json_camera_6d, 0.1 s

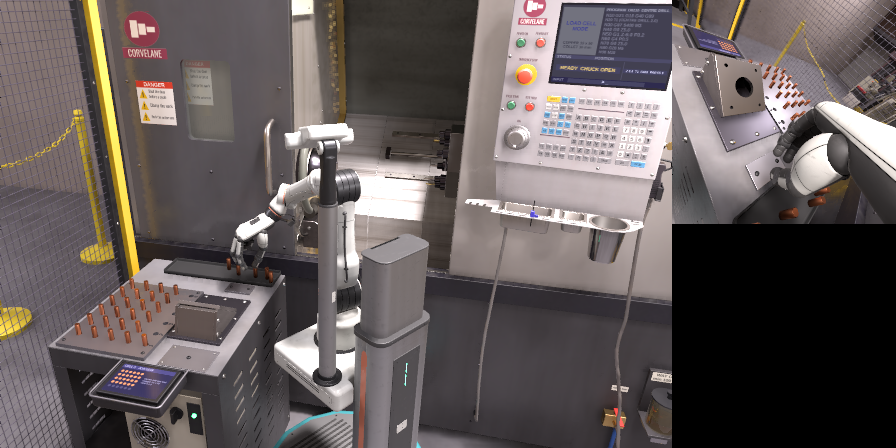R -321 148 1925, -12 92 38, -93 3 -36, 18, tips 22 47 177, 33 86 178, 9 86 178, -14 57 94, -30 55 85. Base. Camera 1863, 1 -92 -40
{"arm": {"position": [-0.321, 0.148, 1.925], "rotation": [0.345, 0.394, -0.852, -0.931, 0.030, -0.363], "gripper": 0.018, "thumb": [0.022, 0.047, 0.177], "index": [0.033, 0.086, 0.178], "middle": [0.009, 0.086, 0.178], "ring": [-0.014, 0.057, 0.094], "little": [-0.030, 0.055, 0.085]}, "base": [0.000, 0.000, 0.000]}

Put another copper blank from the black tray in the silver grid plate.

{"arm": {"position": [-0.280, 0.141, 1.953], "rotation": [0.410, 0.367, -0.835, -0.908, 0.075, -0.412], "gripper": 0.017, "thumb": [0.022, 0.047, 0.176], "index": [0.033, 0.086, 0.178], "middle": [0.009, 0.085, 0.177], "ring": [-0.014, 0.057, 0.094], "little": [-0.030, 0.055, 0.085]}, "base": [0.000, 0.000, 0.000]}
